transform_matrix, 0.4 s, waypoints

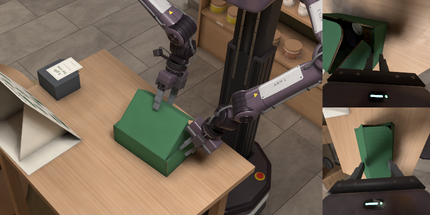R 417 -14 165, 39 -1 -92, -92 1 -39, 70. L 468 127 87, 27 -47 -84, 2 88 -48, 16. Base. Camera 1365 726 1385, -55 -43 -72, -64 76 3
right matrix: -0.007 -0.920 0.391 0.417 -1.000 0.005 -0.007 -0.014 0.004 -0.391 -0.920 0.165; gripper: 0.070
left matrix: -0.964 0.021 0.266 0.468 -0.110 0.877 -0.468 0.127 -0.243 -0.480 -0.843 0.087; gripper: 0.016
base: 0.000 0.000 0.000

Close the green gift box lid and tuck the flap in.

right matrix: -0.008 -0.952 0.306 0.438 -1.000 0.009 0.001 -0.014 -0.004 -0.306 -0.952 0.124
left matrix: -0.968 0.015 0.251 0.462 -0.099 0.895 -0.436 0.130 -0.231 -0.447 -0.864 0.069; gripper: 0.014
